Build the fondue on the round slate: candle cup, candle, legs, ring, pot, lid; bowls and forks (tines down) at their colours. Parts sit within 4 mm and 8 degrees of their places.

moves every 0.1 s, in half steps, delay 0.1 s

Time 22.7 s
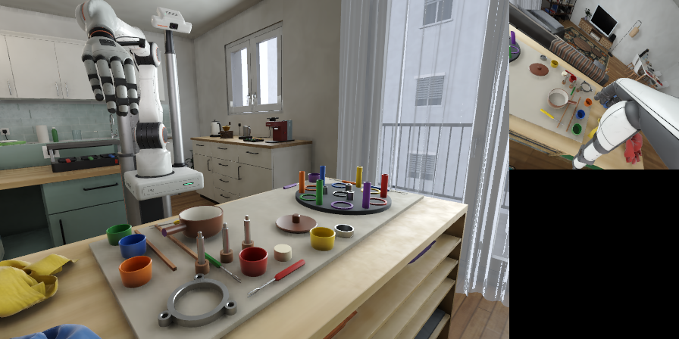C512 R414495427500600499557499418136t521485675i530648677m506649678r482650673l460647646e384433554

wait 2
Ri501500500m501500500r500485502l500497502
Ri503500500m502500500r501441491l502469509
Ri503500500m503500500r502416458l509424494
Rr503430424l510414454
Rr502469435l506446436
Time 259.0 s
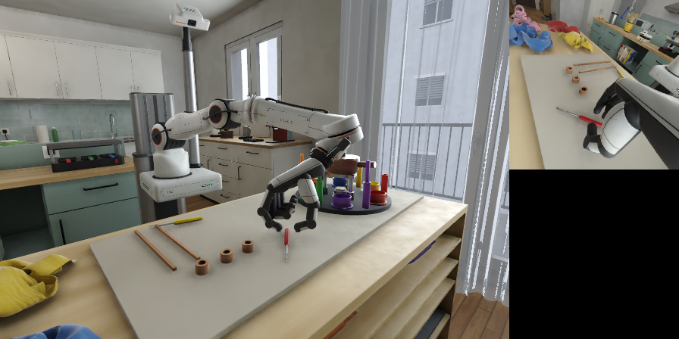C512 R520573398496595471402501517012t524543655i524591657m509561605r486557594l470555585e475500478

R494516500i501495500
R496516500500498500500i501494500
R496514500500498500500t500502500i500495500
R496510502t500502500i500495500
Rt500503500i500494500
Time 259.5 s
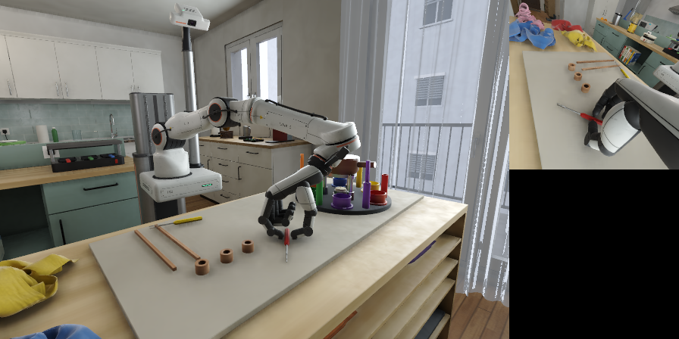C512 R519578397496595470401500514003t524548655i525583657m509561605r486557594l470555585e475499479

Rt500504500i501494500
Rt500504500i501494500
Rt500504499i501494499
Rt500500499i500499499
Rt500502498i500497498l500500499
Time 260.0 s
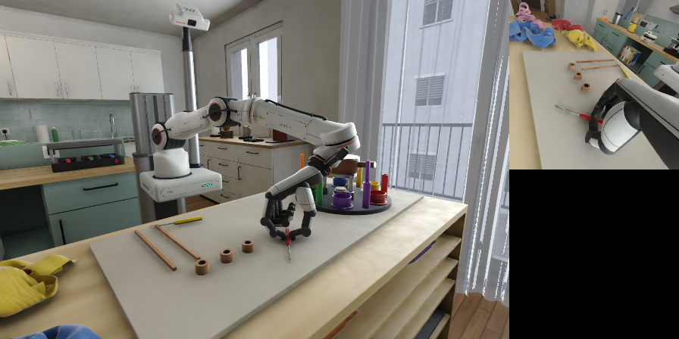C512 R519578398496595470401501514000t524552655i526577658m509561605r486557594l470555585e475499479

Rt501504498i501495497m500500496r500501497l500501497
Rt501506498i501494497r500500496l501501496
Rt501506497m500500495r500500496l501501496
Rt501507497i501494497m500500495r500500496l501501496
R498496500t500507497r500500496l501501497
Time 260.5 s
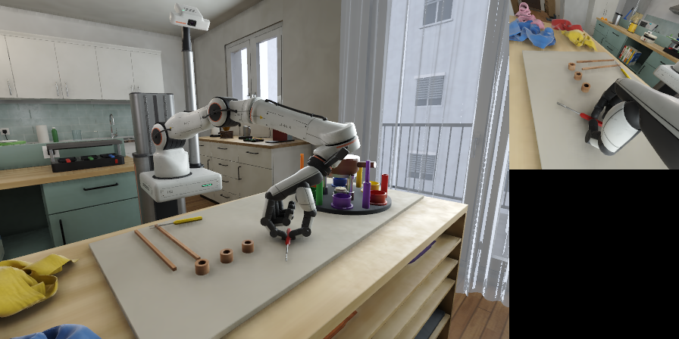C512 R519578398496595470401501514000t525552655i526576657m509562600r486557589l470556580e475499479

R498480500500498498500m500500496r500501496l500501497
R496460502500494498500m500500496r500501496l500501497
R498438504500484502500
R506422506502474504500m500500496r499501496l500501497
R521406515504458508500
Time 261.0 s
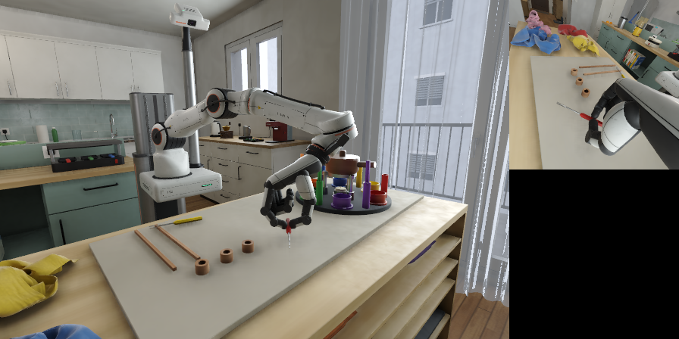C512 R520569398498596470400500506000t524552655i527576657m509562594r486558584l470558576e473491480

R537398526505444512500m500501497r499501497l500501497
R556406539507432518500
R574418548507424522500t501506497m500502498r500502498
R585432555506420528500
R587446555504420532500
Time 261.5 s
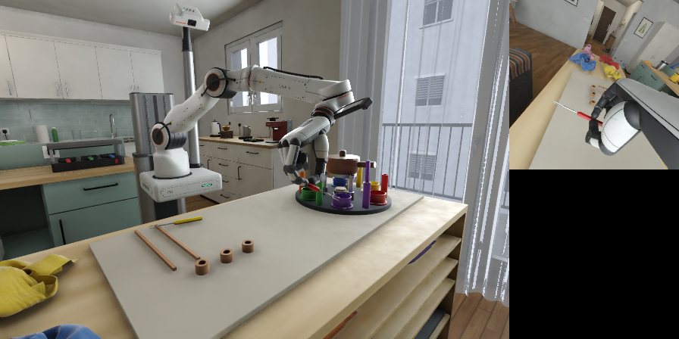C512 R535544408499597477416487448000t524552655i526576657m509564590r486559580l469559572e471473493

R589460555502422536500
R591464559500422538500
R593468561496422542500
R589470559494424544500
R589472561492426546500
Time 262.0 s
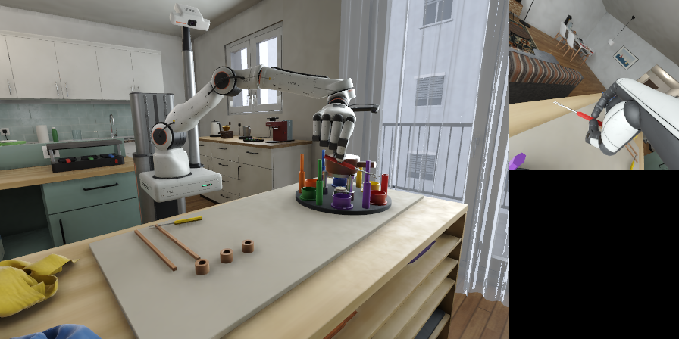C512 R559534423480593470482467407000t524552655i526576657m509564589r486560580l469559572e475470506

R589472563487428547500
R591474567483428549500
R591474567481432549500
R594472569477434549500
R596472571471436549500
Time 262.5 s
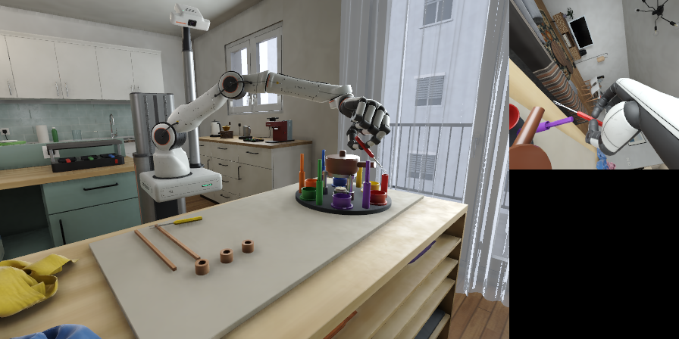C512 R583525438466573440558466426000t524552655i526576657m509564589r486560580l469559572e480473517

R594476573469442546500
R592480573470448542500
R586490577470452536500
R570504572474460529500
R543522558481470525500
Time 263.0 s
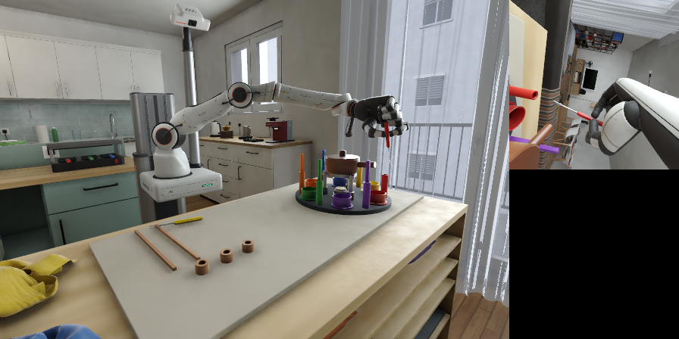C512 R608519457478539411594485471000t524552655i526576657m509564589r486560580l469559572e486481527

R516536543487480523500
R495538524493488518500
R487526511497494512500
R490512501500498506500
hold
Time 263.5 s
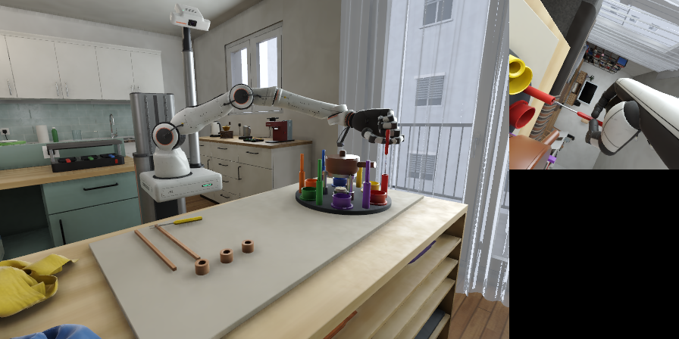C512 R612525465485527405599501485000t524552655i527576657m509564589r486560580l469559572e487483531

R496500500
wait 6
R496498500
R496498500500500498500
R498502498
R498504500
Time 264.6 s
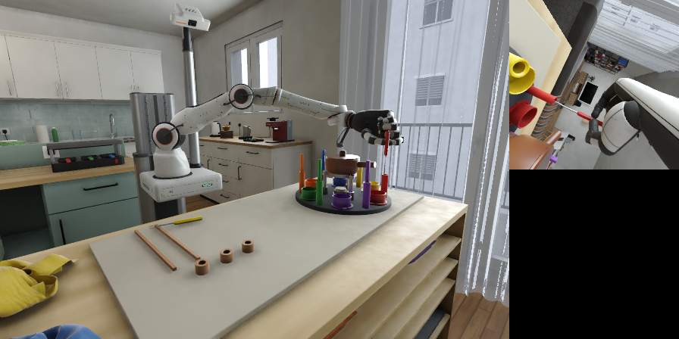C512 R612526465485527405599501485000t524552655i526576657m509564589r486560580l469559572e487483530

R498506500
R496506502
R496504500
R496500500
hold
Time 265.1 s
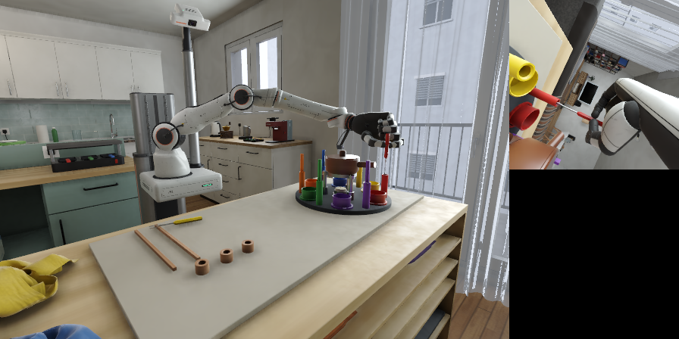C512 R612528465485527405599500485000t524552655i526576657m509564589r486560580l469559572e487483530

hold
R498516502
R498538502
R498552500
R496550500
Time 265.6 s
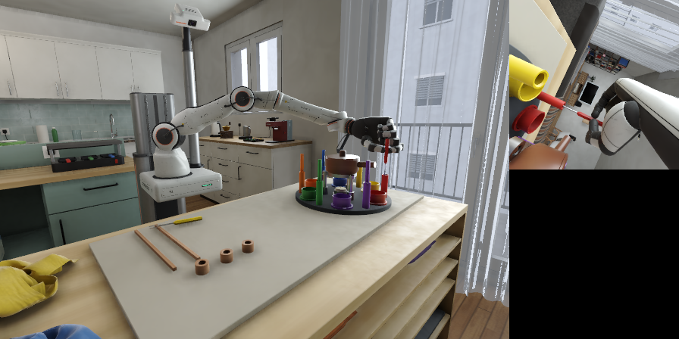C512 R612534465485528405599500485000t524552655i527576657m509564589r486560580l469559572e488485530

R496542500
R496534502
R496524500
R498518500
R498514500
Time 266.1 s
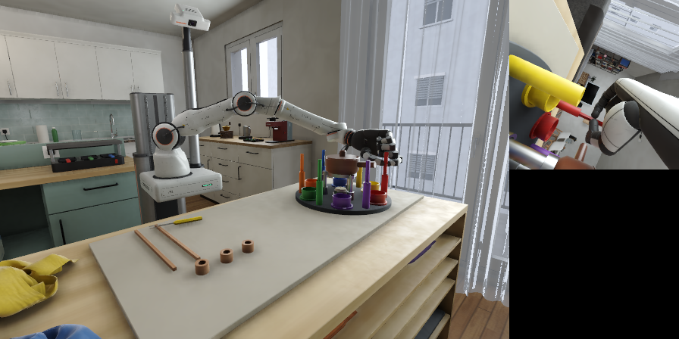C512 R612544465485527405599500485000t524552655i526576657m509564589r486560580l469559572e490490530

R496514502
hold
hold
hold
R496492500
R496480500
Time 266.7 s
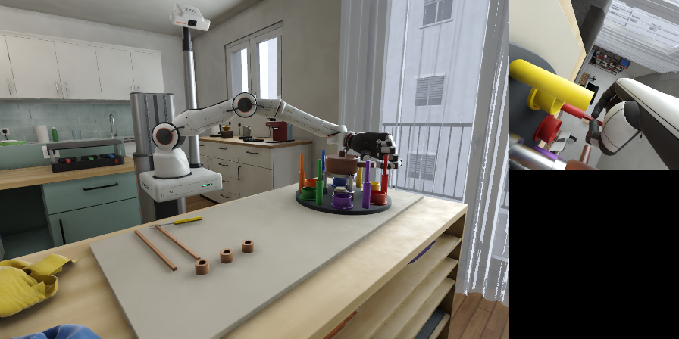C512 R612546465485528405599500485000t524552655i526576657m509564589r486560580l469559572e491491530

R496470500
R496468502
R498472502
R498470500
R496470500
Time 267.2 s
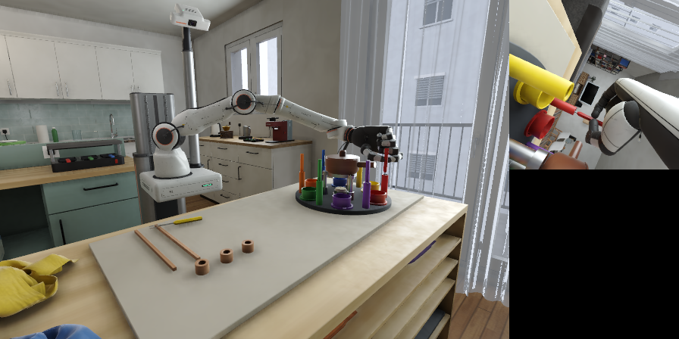C512 R612540465485528405599500485000t524552655i526576657m509564589r486560580l469559572e489488530

R496470500
R496472500
R496470500t502507497r499501499
R496470500
R498472502
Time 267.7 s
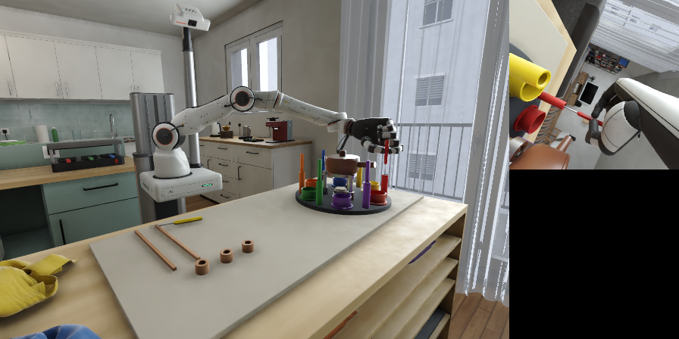C512 R612533465485528405599500485000t524552655i526576657m509564589r486560579l469559572e488485530

R498472502
R496470500
R496470500
R496474500
R496484502
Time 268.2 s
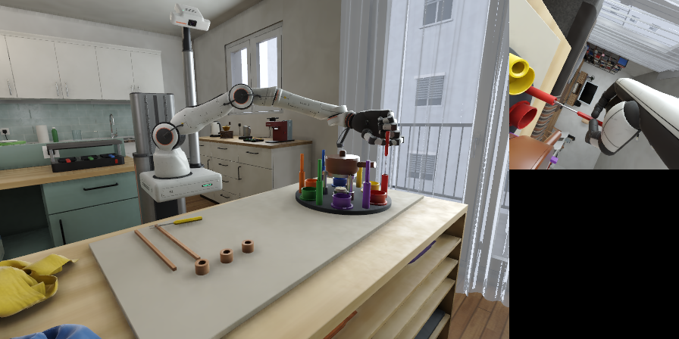C512 R612526465485528405599500485000t524552655i526576657m509564589r485560579l469559572e487483530

hold
hold
hold
R498500500
R500504500
R498508500
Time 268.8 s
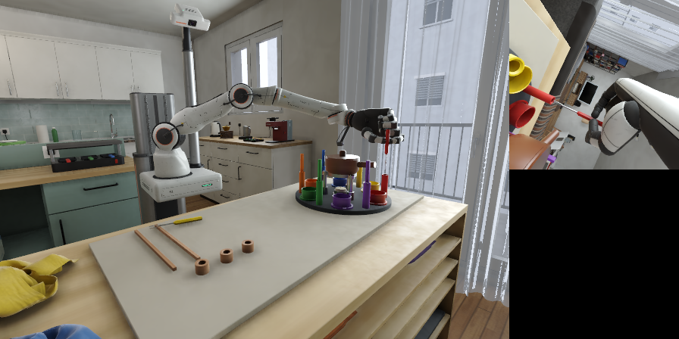C512 R612525465485528405599500485000t524552655i526576657m509564589r485560579l469559572e487482530

R498510500
R496508500
R496508500
R496506500
R498502500500500502500
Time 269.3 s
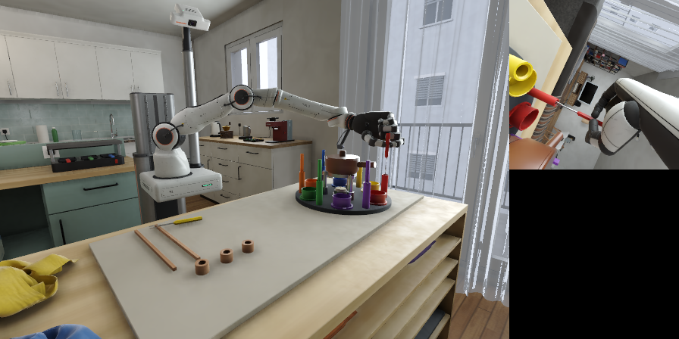C512 R612528465485527405599500485000t524552655i526576657m509564589r485560579l469559572e488484530

hold
R496496502
hold
hold
hold
R496518500
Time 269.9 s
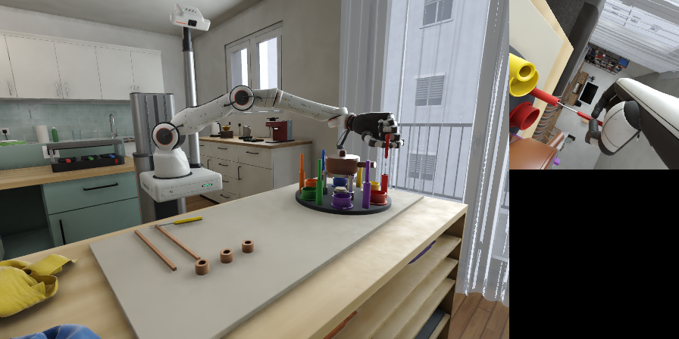C512 R612528465485527405599501485000t524552655i526576657m509564589r485560579l469559572e488484530

R496538500
R498552500
R498550500
R496542500
R496536500
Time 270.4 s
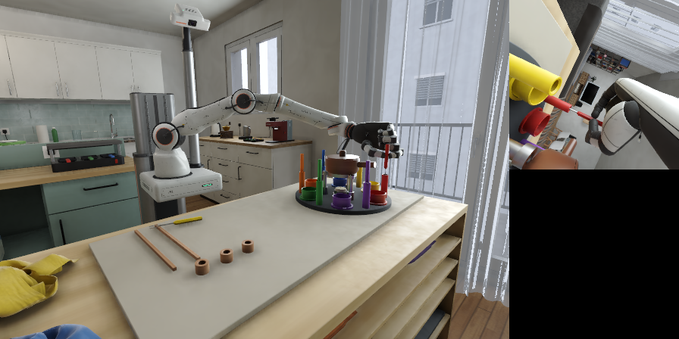C512 R613538465485527405599501485000t525552655i526576657m509564589r485560579l469559572e489488530

R498526500
R498518502
R496514502
R496512502
R496506500
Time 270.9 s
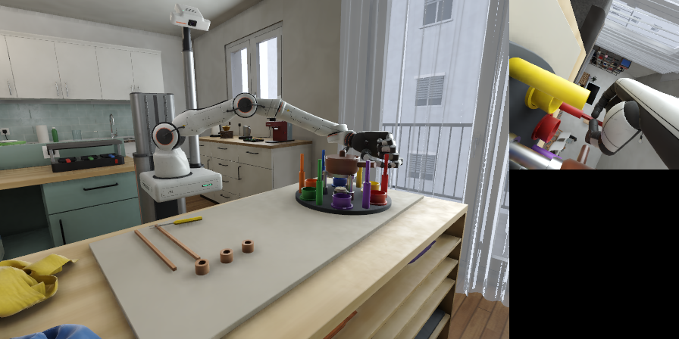C512 R613546465485527405599501485000t525552655i526576657m509564589r485560579l469559572e491491530

hold
hold
Rt501503499i500497499
R496500500t501500500i500499500l500500501
Rt500499500i500501500l500500501
Rt500498500i500502500l501500500
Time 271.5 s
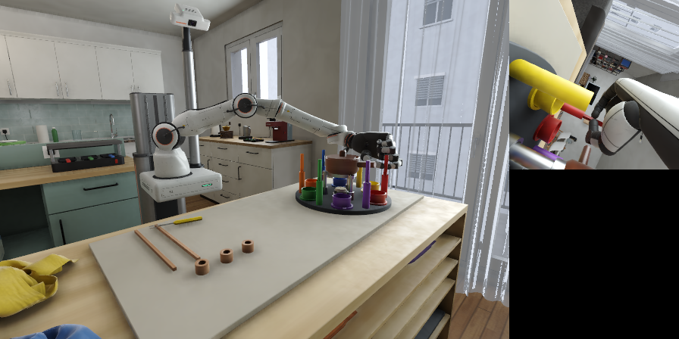C512 R613547465485527405599501485000t524552655i526576657m509564589r485560579l469559572e491492530

Rt500497500i500503500l501500500
R498494502t500497500i500503500
R499486514500498498500t500492500i499510500m500498506r500499502l500500503
R501476528500496498500t500492500i498511499m500497510r501497509l501497507
R500464534500496496500t500495500m500497511r500498507l501498505
